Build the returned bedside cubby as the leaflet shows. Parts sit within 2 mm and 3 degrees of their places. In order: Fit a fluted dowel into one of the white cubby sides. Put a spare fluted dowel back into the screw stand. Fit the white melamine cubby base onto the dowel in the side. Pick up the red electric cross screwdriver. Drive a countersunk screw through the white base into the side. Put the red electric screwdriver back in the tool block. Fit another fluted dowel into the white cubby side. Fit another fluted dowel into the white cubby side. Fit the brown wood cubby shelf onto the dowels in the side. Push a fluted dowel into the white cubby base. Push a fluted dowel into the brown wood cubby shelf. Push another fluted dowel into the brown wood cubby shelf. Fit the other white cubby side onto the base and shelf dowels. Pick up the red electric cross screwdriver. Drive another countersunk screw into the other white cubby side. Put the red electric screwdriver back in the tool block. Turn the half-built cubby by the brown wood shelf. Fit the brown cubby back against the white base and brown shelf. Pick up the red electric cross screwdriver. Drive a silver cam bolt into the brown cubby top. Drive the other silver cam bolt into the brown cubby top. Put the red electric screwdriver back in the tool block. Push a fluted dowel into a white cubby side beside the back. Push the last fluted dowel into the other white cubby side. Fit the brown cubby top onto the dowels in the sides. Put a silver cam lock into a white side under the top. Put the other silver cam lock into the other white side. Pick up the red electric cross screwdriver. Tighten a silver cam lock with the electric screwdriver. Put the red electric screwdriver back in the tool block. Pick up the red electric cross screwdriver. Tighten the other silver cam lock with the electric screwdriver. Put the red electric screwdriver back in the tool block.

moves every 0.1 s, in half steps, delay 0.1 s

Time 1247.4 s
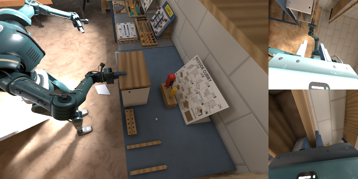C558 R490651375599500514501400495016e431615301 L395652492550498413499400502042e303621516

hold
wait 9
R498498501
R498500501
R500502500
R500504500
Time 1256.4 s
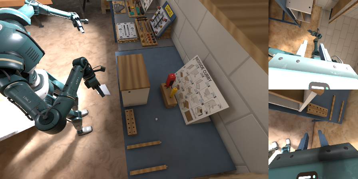C558 R449660344524593472545464418034e421616287 L395652492550498413499400502042e303621516

R434448507527522545500
R430440508527520545500
R436442506524514538500
R446450504519510531500
R465466503511506522500
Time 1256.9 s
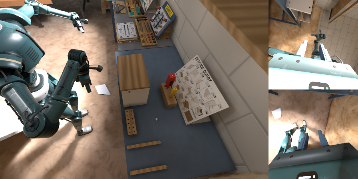C558 R433646346488599492539497408034e417612282 L395652492550498413499400502042e303621516

R482482503505504513500
R492494501
hold
R500500500
hold
B501500500
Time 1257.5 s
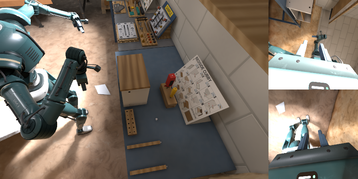C558 R431644346484598493538500408034e417612281 L395652492550498413499400502042e303621516

B506498497
B515495493
B526492488
B536488484
B545485480
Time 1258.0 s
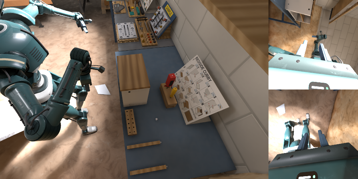C558 R443644343484599494535500406034e424612279 L412652490546498411499400502042e318621518

B553483476
B558481473
B561479472
B562479472
B561479472
